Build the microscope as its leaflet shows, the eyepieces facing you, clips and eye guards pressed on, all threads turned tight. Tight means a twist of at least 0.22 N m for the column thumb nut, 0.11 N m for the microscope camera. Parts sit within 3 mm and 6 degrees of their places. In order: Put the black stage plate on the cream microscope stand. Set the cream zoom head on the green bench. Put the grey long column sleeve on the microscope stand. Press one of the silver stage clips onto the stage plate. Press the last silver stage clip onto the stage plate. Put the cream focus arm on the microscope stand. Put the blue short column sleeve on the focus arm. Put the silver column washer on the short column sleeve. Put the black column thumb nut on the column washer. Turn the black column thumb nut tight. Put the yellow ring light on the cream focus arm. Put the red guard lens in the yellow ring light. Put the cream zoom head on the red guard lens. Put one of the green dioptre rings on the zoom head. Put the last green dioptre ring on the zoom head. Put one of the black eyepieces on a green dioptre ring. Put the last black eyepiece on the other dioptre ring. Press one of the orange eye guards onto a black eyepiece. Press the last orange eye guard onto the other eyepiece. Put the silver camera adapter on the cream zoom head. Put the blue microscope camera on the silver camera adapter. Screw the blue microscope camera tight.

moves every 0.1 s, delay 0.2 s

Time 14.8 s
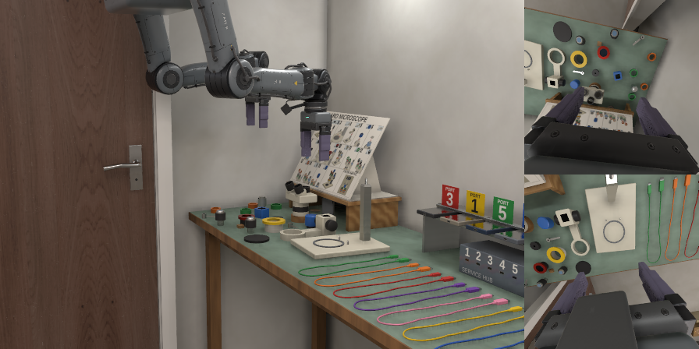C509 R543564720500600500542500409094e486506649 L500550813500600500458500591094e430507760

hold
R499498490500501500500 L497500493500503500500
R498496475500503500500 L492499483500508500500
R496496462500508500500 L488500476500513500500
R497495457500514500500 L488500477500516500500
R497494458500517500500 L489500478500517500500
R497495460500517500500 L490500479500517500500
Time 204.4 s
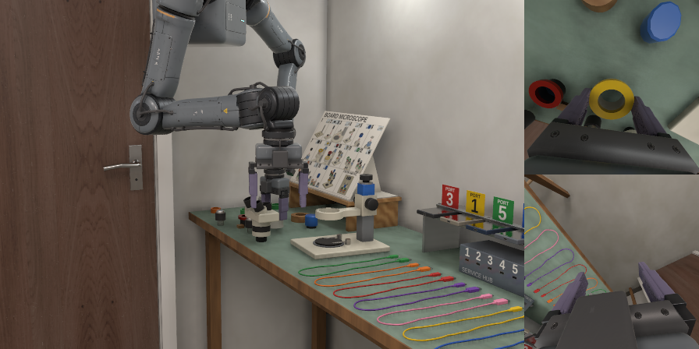C509 R514573594500600500400500493094e441527646 L515619776500600500564500423073e528489821

L524471465500497501500e518495491
L526474462500496501500
L528476460500496500500
L527478460500496500500
L527479460500496500500
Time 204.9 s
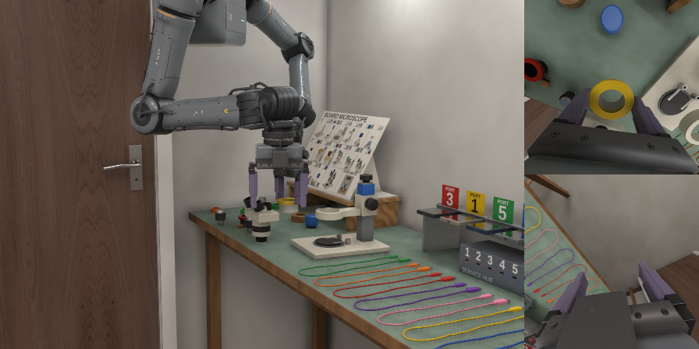C509 R514573594500600500400500493094e441527646 L527603758500600500569500428073e535484819

L528479460500496500500
L528480460500496500500e526503466
L528482460500496500500
L528484459500497500500
L525490463500497500500
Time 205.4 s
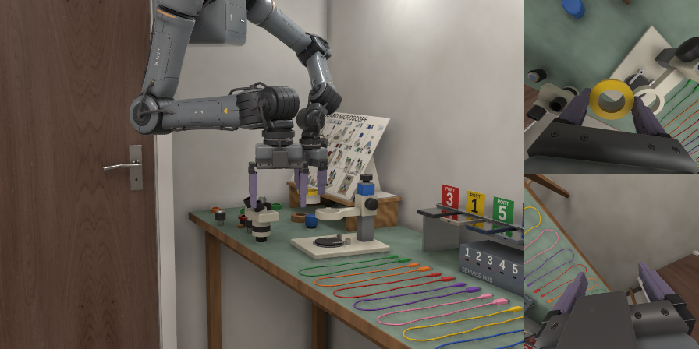C509 R514573594500600500400500493094e441527646 L543592735500600500574500433073e548487804

L521499470
L513508481
L506514491500500500500
L501513498
hold
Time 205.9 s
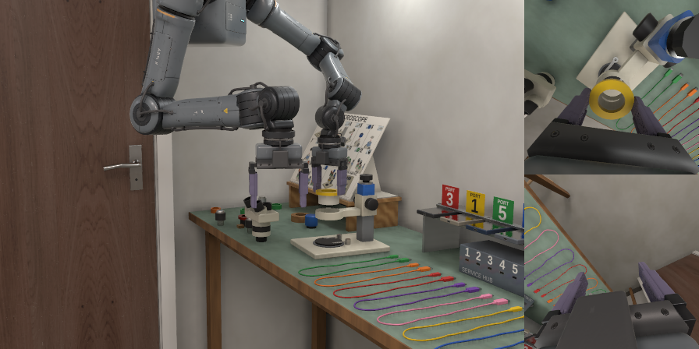C509 R514573594500600500400500493094e441527646 L554591720500600500577500436073e556490788

hold
hold
L501500500500500502500
L502502500499500505500
L502503500498500506500
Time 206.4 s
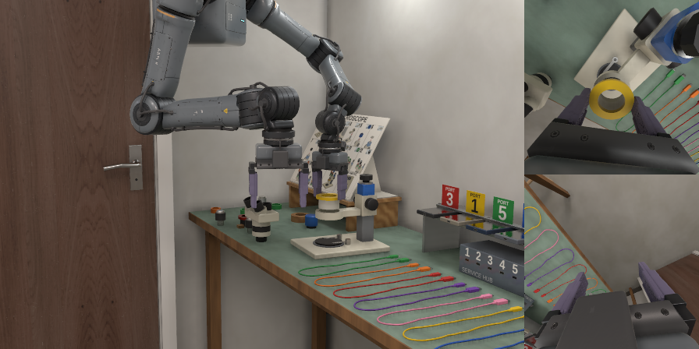C509 R514573594500600500400500493094e441527646 L554593720500600500577500436073e555491786

L501503500497500507500
L501504500498500506500
L502503501
L501502500500500499500
L500501500501500496500
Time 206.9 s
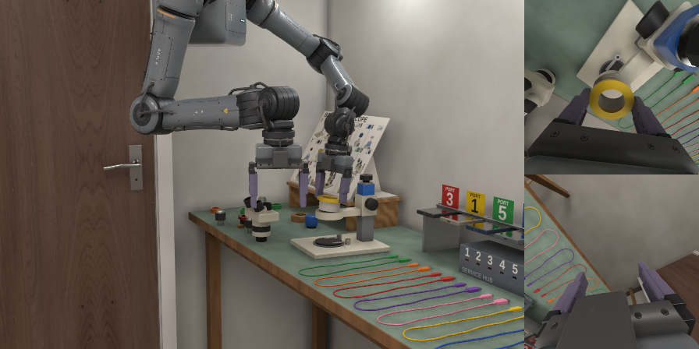C509 R514573594500600500400500493094e441527646 L555595720489599497576506436073e555491787

L499501500502500494500
L499502500503500493500
L499502500503500494500
L499503500
L500504500500500499500
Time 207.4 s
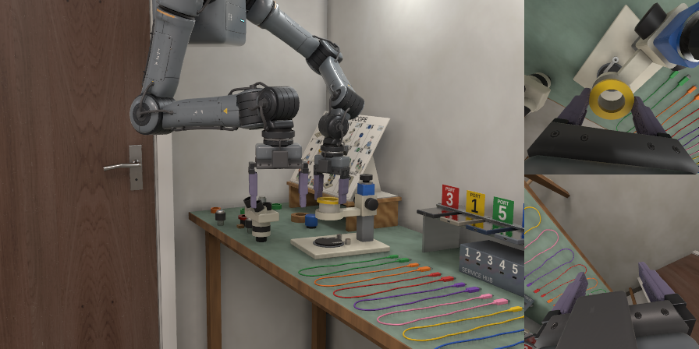C509 R514573594500600500400500493094e441527646 L554596719498600500577501436073e555492786

L500505500
L500505500
L500504500
L500504500
L500505501
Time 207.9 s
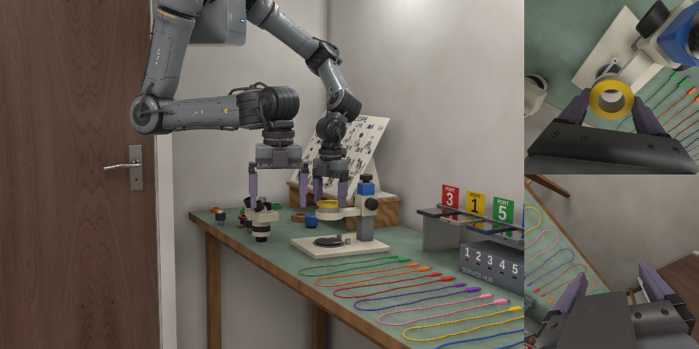C509 R514573594500600500400500493094e441527646 L554599719500600501577500436073e554493785

L500505500
L500504500
L500504500
L500504500
L500504500
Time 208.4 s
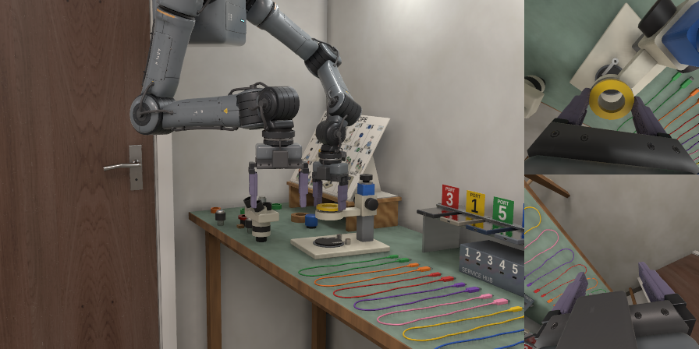C509 R514573594500600500400500493094e441527646 L554601719500600501577500436073e554494784

hold
hold
L500501500500500500513
hold
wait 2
L500500500
